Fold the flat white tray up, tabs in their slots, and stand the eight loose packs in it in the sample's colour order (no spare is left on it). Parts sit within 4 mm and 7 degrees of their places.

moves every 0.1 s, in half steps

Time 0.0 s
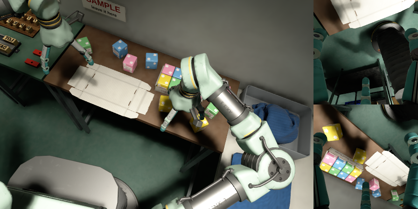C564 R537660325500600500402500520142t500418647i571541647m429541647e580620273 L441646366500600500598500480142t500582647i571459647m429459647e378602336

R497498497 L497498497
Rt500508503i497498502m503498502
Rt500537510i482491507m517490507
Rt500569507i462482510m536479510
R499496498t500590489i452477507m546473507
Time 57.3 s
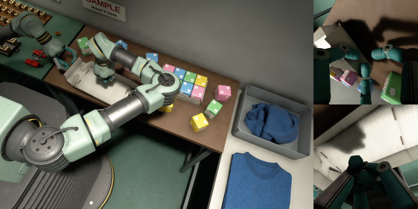C564 R465706381495600503505503400037t500531594i483490620m516477603e523642336 L418715406548584475425554538024t500520632i517490632m483490633e325683398

Rt500364531i553529537m449535552
Rt500361522i597557515m401565534
Rt500380501i590560491m408569505
Rt500438475i562539476m435548477
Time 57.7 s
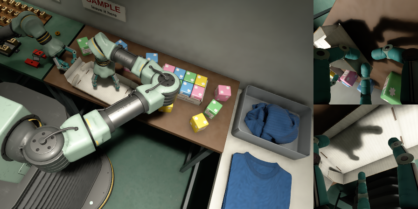C564 R465706381495600503505503400142t500408635i566536651m433529651e523642336 L418715406548584475425554538024t500520632i517490632m483490633e325683398

Rt500483489i529518480m470525478
Ri511508490
R499500498t500492496i505504495
R499508498m499502498
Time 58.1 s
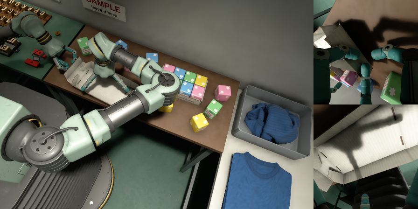C564 R465706381495600503505503400142t500397629i594553631m404553630e523642336 L418715406548584475425554538024t500520632i517490632m483490633e325683398

R499518498t500495497
R499534498
R498546497m499502498
R496554498499500498500
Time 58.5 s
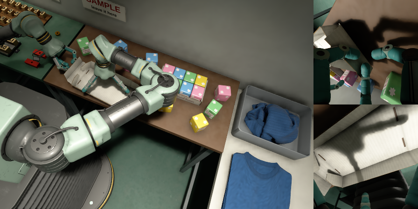C564 R465710382495600503505503400142t500394628i596555630m406553632e522645336 L418715406548584475425554538024t500520632i517490632m483490633e325683398

R497554499t500497498
R497548499501500502500
R499540498t500501501i499500500m498501497
R499532498502500503500t500504504i496498503m501500500
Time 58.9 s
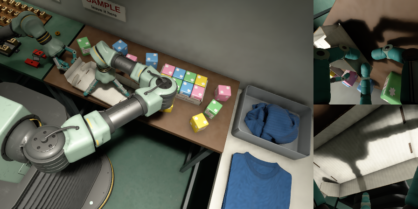C564 R465717382495600502505503400142t500393628i595555630m407553632e522650336 L418715406548584475425554538024t500520632i517490632m483490633e325683398

R499524498502500503500i496498502m501500499
R497516499502500503500i497498501m497502496
R496510500502500503500t500499499
Ri497498502
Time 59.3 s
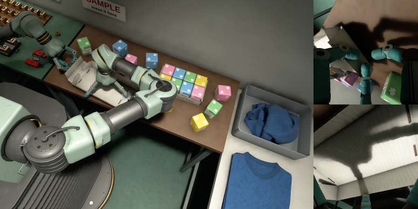C564 R464720382493600503505504400142t500396631i590552633m407554632e522652335 L418715406548584475425554538024t500520632i517490632m483490633e325683398

R496500500i496497503 L501498497
R496496500i495497503 L504498495
R494494501 L509498492
R494492501i496498503 L513498490499500498500
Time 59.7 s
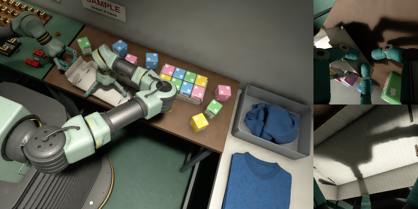C564 R464721382492600503506504400142t500394630i585549636m407554632e522653335 L419715405548584475425554538024t500520632i517490632m483490633e326683398

R494492501503502501500t500504503i493496504m503498502 L516498488
R496492500m503498502 L519498488498500497500
R496492500502500503500t500504503i495497503m502498501 L520498487
R496492500501500502500t500503502i497499502m500499499 L520498487498500497500
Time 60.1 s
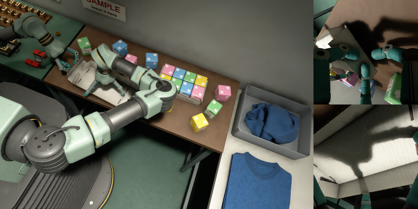C564 R463720382491600504505505400142t500398632i579545639m412552636e522652335 L421715404549583475426555538024t500520632i517490632m483490633e327684398

R496494500m499499498 L520498487497500495500
R496496500501500502500t500502501i498499501m498500497 L519498488
R497500499502500503500t500502501m498500497 L519498488
R499506498503500505500i499499501m498500497 L517498489501500497500
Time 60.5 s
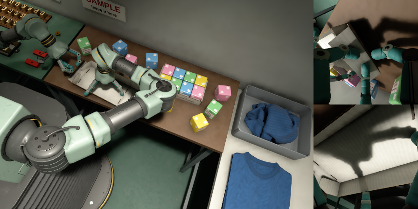C564 R463719383490599504505505400142t500400633i577545641m413551637e522652335 L424715403551582474427557537024t500520632i517490632m483490632e329686398

R501510497504500507500t500501501m498500497 L515498490
R501514497504500507500m498500497 L511498491
R501516497504500507500m498500497 L507498493
R499514498t500502501i499499501m498501497 Li500499500
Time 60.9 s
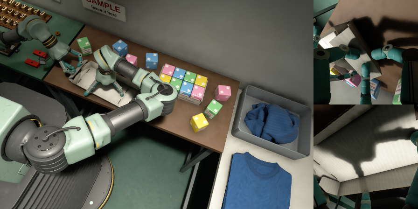C564 R462720383486599506505507400142t500400634i577544641m413551637e523654333 L426715401552582474427558537024t500520632i517491632m483490632e331686398

Ri497498502m498501497
Rm498501496
Rt500500501i495497503
Rt500501501i497498501m502498499 L502498499m500501500
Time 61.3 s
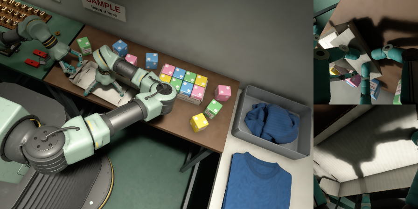C564 R462720383488599506505507400142t500401634i578545641m413551636e522654334 L426715401552582474427558537024t500520632i517490632m483490632e331686398

Rt500502501i496497502m503498501
Rt500505503i493496504m505497504
Rt500507504i491494506m507496504 Li500500501
Rt500507504i489493506m508495504 L503498498m500500501
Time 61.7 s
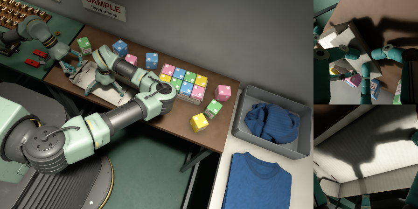C564 R462721383488599506505507400142t500404636i577545641m416549637e522654334 L426715401552582474427558537024t500520632i517490632m483491632e331686398

Rt500506504i486491507m508495504
Rt500505503i484490507m506497503
Rt500505503i482489508m505498503 L503498498m500499500
Rt500506503i480487509m506497503
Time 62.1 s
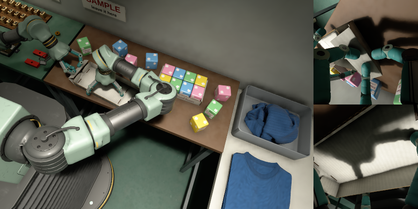C564 R462720383489599506505506400142t500409640i576545642m422545640e522654334 L426715401552582474427558537023t500520632i517490633m483491633e331686398

Rt501506503i478486509m507497503
Rt501507503i475485509m508496503
Rt501513506i472483510m514494506
Rt500517507i470483510m518489508
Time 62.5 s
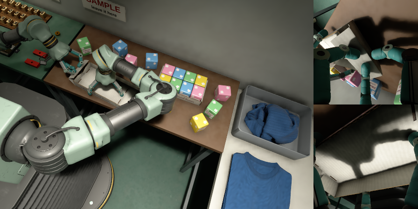C564 R463720383489599505505506400142t500415643i574544644m430542644e522654334 L427715401551582474427558537024t500520632i517490633m483490633e332686398

Rt500517507i470482509m517489507
Rt500512505i476485507m510492505
Rt500506503i483489506m503496503 L506500499
Rt500504502i486490505m500497501 L512500500499500503500
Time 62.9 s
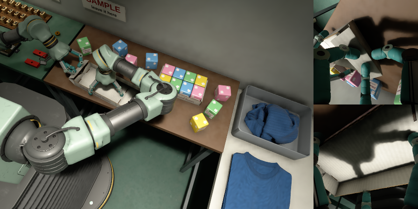C564 R463720383489599506504507400142t500416645i574544644m430543645e522654334 L427715401552582474427558537024t500520632i517490633m483490633e332686398

Rt500503502i488492505m499498501 L521500496501502506500i500499500
Rt500502501i490492505m498498500 L528500492506502513500m499500500
Rt500502501i491493504m497499499 L530500488510502520500
Rt500502501m497499499 L531500485515500528500
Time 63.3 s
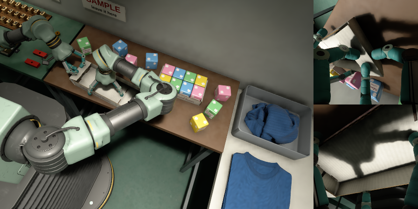C564 R463720383489599506504507400142t500414644i575545644m427544644e522654334 L430715400547584475425554539023t500520632i517490632m483490632e336685400

Ri492494504 L528502485518500536500i501499501
Rt500501500m498500499 L526504486521500541500t500501500i502499501m498499501
Ri492494504 L522510486522500543500t500502500i503499501m496499501
R499514494503498508500 L519516488523500545500m496499502
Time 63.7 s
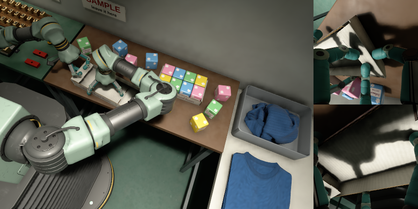C564 R463720383489599506504507400142t500414644i575545643m425544643e522654334 L433716399531594483417535543025t500522633i517489632m483490631e347677405

Rt500503502i489493505m502498501 L515524490522500543500t500503500i505498501m494498502
Rt500507503i484490506m507496503 L514532492521500541500i505498502m494498503e585444515
Rt500509503i482488507m509494504 L512538493519500538500i505498503m494497503e579450510
Rt500510503i481488507m509495504 L509542492517500534500i505498504m494497505e571456505
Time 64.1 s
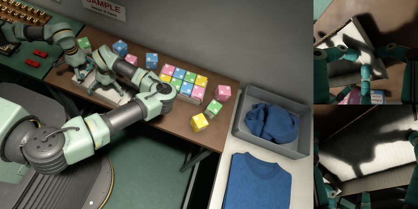C564 R463720383489599506504507400142t500415644i575544643m428542644e522654334 L435717398511599494412513546029t500525633i518488630m482489629e360668408

Rt500506503i484490507m503498502 L504542495513500525500t500495498i500501501m499500502e552474500
Rt500504502i487491506m501499501 L498524501510500515500t500490496i491507495m510507495
R497514495t500502501i489492505m500500501 L494512501t500487493i484510489m516510489
Rt500502501i490493505m499500500 L492506503t500485492i481512486m520512485
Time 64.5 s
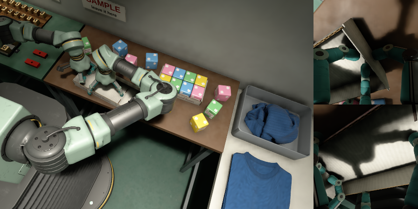C564 R463720383489599506504507400142t500415644i574545643m426543644e522654334 L435723398500600500411500546019t500519630i514491629m486491629e366665408

Rt500501501i491493504 L492502503i487509490m513509490
Ri492494504m499500500 L493498500t500486493i491508494m509508494
Rt500501501 L493492500500500500500t500487494i491507495m509507496
Rm499500499 L493490497501500502500t500487494i490507494m510508495
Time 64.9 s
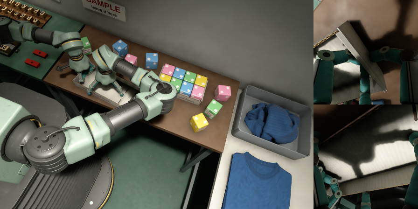C564 R463720383489599506504507400142t500413644i575545643m424544643e522654334 L434723399499600500411499546005t500514629i507495626m494495626e365665408

Ri493494504 L495490496t500486493i488508491m511508492
L495492496t500485492i487509490m513509490
Rt500503501i491493505m502499501 L496494498501500502500
Rt500507502i486491506m506496503 Lt500488492i489508490m511509491
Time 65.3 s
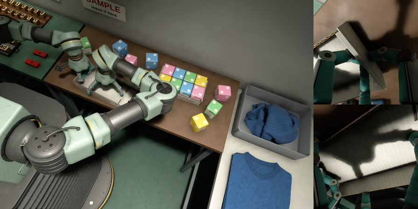C564 R463720383489599506505507400142t500413644i575545643m424544643e522654334 L433722398499600501411499546004t500512632i507494629m494494628e365664408

Ri485490506 Lt500486490i486510487m514510487
Lt500486489i486511486m514511486
Lt500484489i484511485m516512485
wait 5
L497498499
hold
hold
Ri486491506 L496502498501498502500
L498506497502498503500t500488491i488509488m512509488
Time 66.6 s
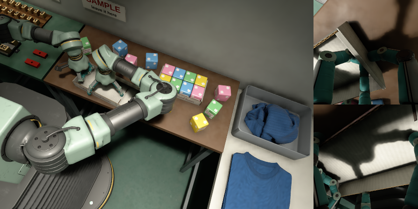C564 R463720383489599506505506400142t500416645i575544643m426543644e522654334 L433722398498600501411498546003t500511632i506493630m494493629e365664408

Lt500496497i495503496m505503496
Rt500503502 L501504497t500501500i501500500m499500500
Ri487491506 L502500499t500502500i502499500m498499500
Rm504498502 L504494500498500501500t500503500i503498500m497498500
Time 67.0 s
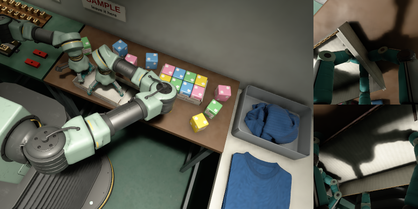C564 R463720383489599506505506400142t500415645i575544643m426543644e522654334 L433723398497600502411497545006t500513632i507493630m493493629e366663408

Rm503498502 L503480501496500493500t500504500i504498500m496498500
Rt500503501i488492505m502498501 L500464500492500486500t500505500i506499502m494499502
Ri489492505m502499501 L497448502490500480500t500504500i507500503m492499503
Rt500502501m501499501 L492442503489500479500t500502500i507500503m492500504
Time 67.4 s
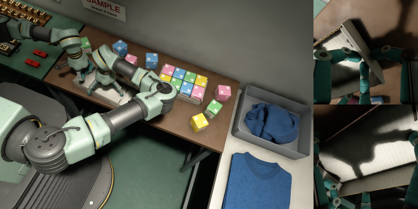C564 R463720383489599506505507400142t500415645i575544643m426543643e522654334 L434719398502600499411502545017t500518633i513490631m487490631e363663409

Rt500503502i488492506m503498502 L485454507490500480500t500499500i505501502m494500503
Rt500505502i486491506m505497503 L478472509492500484500t500499500i504501501m496501502
Rt500505502m505497502 L479498508i500501500m498501501
Rt500504501i488492505m503498501 L486518504496500493500i498500500m501500500
